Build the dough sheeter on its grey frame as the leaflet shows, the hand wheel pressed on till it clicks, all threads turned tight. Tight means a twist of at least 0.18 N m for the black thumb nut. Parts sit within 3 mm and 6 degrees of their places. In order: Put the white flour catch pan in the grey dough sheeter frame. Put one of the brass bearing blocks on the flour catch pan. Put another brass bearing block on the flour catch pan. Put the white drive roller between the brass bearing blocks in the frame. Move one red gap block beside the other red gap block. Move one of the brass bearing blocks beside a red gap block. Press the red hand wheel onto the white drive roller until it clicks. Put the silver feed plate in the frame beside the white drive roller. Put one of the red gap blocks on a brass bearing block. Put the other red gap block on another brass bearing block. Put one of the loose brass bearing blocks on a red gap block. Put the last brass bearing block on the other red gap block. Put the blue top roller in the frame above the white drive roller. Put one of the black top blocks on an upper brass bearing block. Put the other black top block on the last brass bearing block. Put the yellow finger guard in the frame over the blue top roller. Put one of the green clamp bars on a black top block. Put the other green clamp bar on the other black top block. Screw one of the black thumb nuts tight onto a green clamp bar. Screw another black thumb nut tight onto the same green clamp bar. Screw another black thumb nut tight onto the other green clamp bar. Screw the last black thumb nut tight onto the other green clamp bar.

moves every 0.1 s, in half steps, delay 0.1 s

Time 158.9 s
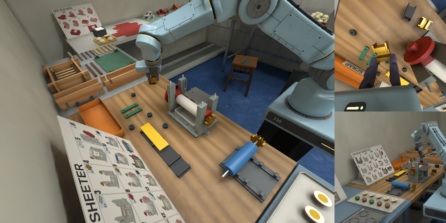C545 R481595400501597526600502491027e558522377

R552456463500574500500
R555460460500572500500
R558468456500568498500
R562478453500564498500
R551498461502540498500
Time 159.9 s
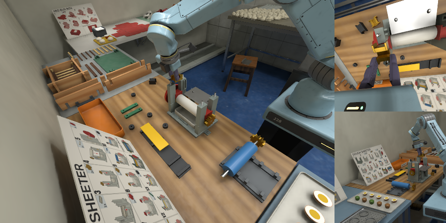C545 R502586384520597516562501421027e568508365

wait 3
R500504502
R500508502
R500510502
R500512500500498500500
R500520500
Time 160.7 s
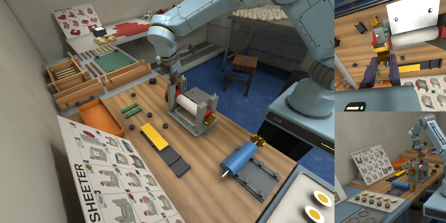C545 R502588384520597516562501421027e568509365

R500530500
R500540500
R500546500
R498538502
R498526502500500500529
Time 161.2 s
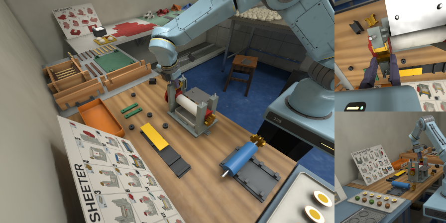C545 R502597384520597516562500422027e565512365

R498512502
hold
R498498502500500502500
hold
hold
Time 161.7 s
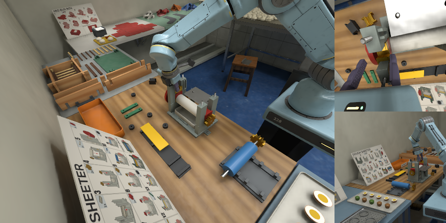C545 R502601384520597516562500422056e564513365

hold
R498504502
R498508502
hold
hold
R500492500
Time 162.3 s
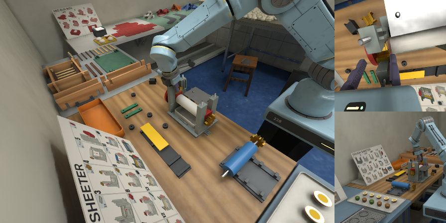C545 R502602384520597516562500422056e564513365

R504480497
R504458497
R502440500
R498428502
R498430509500504498500
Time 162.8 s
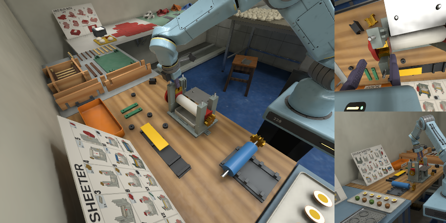C545 R502593384519597516562501422056e567510365

R493456538500522492500
R487492568499540486486
R485528578500556482500
R490552573500568478500
R493568565500570478500
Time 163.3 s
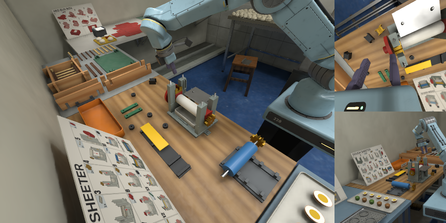C545 R500586396531594509538496408043e561516372

R496574560502572477500
R500580549501574475500
R502586540499572476500
R508592529500568478500
R514592518500562482500
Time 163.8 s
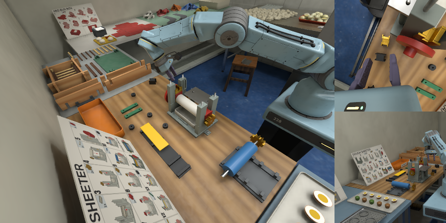C545 R500607411549585481470496405042e549545390

R515576503500540488500
R514558497499518494500
R507532496
hold
hold
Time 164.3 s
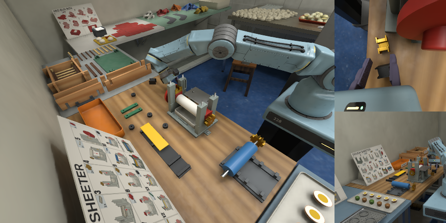C545 R503625413548580464441500420042e547556395

hold
hold
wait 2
R507508494502500500500
R514518491
R516524489e498492478
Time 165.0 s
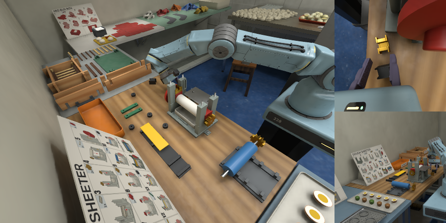C545 R504626412548580465441500419042e547555394

R516526491500498500500
R515520491
R511514496500500500460
R506508499500500500460
R502502500500500500460
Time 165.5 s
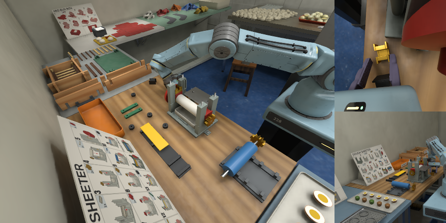C545 R508631410549580465441500419040e547554390

hold
hold
hold
R500496500
R500476502
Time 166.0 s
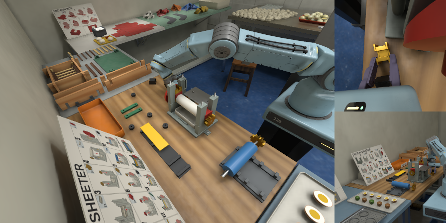C545 R508632410549580465441500419027e547554390

R500452502500496500500
R502424500500488500500
R503408495500478498500
R504398491500468498500
R507396486500462500500
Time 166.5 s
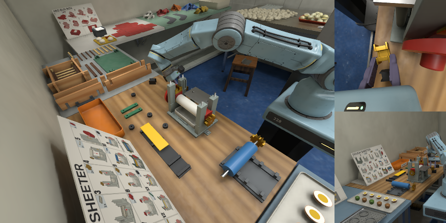C545 R509616410551580470449500414027e549544389

R510398480500462500500
R513402473500462498500
R515408462500462498500
R517412452500460498500
R523422440500460500500e532438438
